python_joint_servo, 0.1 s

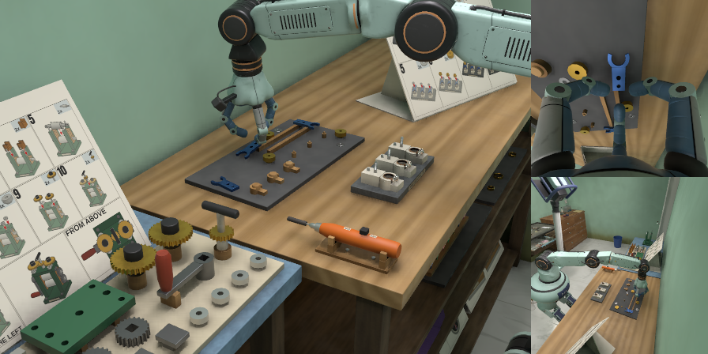R joints -10 66 24 -9 83 50, 673 91 42, 0 -13 -99, 77 -63 8, 31, tips 0 -23 133, 20 11 133, -20 12 132. Torso joints 225. Base. Camera -15 1125 584, 48 -75 -46, -85 -53 -2
arm.servo_j([-0.175, 1.144, 0.412, -0.155, 1.443, 0.881])
arm.gripper.move(0.031)
arm.move_thumb(0.000, -0.023, 0.133)
arm.move_index(0.020, 0.011, 0.133)
arm.move_middle(-0.020, 0.012, 0.132)
torso.move(0.225)
base.move(0.000, 0.000, 0.000)

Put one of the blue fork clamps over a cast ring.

arm.servo_j([-0.180, 1.166, 0.391, -0.158, 1.443, 0.886])
arm.gripper.move(0.030)
